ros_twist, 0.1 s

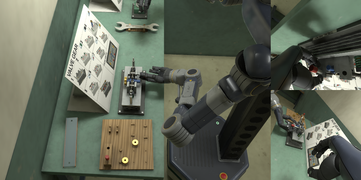R 431 -331 223, 12 27 -96, 37 88 29, 32, tips 15 24 124, 24 70 125, 6 70 125, -10 40 66, -21 39 59. L 429 -24 100, 99 -10 13, -6 51 86, 19, tips 15 -30 125, 24 -64 126, 6 -64 126, -10 -40 66, -22 -39 59. Base. Camera 417 814 1217, 3 -56 -83, -100 -5 0

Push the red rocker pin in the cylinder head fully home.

right_twist: {linear: {x: 0.000, y: 0.000, z: 0.000}, angular: {x: 0.00, y: 0.00, z: 0.00}}
right_gripper: {position: 0.032}
right_thumb: {thumb_x: 0.000, thumb_y: 0.000, thumb_z: 0.000}
right_index: {index_x: 0.000, index_y: 0.000, index_z: 0.000}
right_middle: {middle_x: 0.000, middle_y: 0.000, middle_z: 0.000}
right_ring: {ring_x: 0.000, ring_y: 0.000, ring_z: 0.000}
right_little: {little_x: 0.000, little_y: 0.000, little_z: 0.000}
left_twist: {linear: {x: -0.030, y: -0.002, z: -0.006}, angular: {x: 0.00, y: 0.00, z: 0.00}}
left_gripper: {position: 0.021}
left_thumb: {thumb_x: -0.002, thumb_y: 0.019, thumb_z: 0.000}
left_index: {index_x: 0.000, index_y: -0.009, index_z: 0.000}
left_middle: {middle_x: 0.000, middle_y: -0.019, middle_z: 0.000}
left_ring: {ring_x: 0.000, ring_y: 0.000, ring_z: 0.000}
left_little: {little_x: 0.000, little_y: 0.000, little_z: 0.000}
cmd_vel: {linear: {x: 0.000, y: 0.000}, angular: {z: 0.00}}
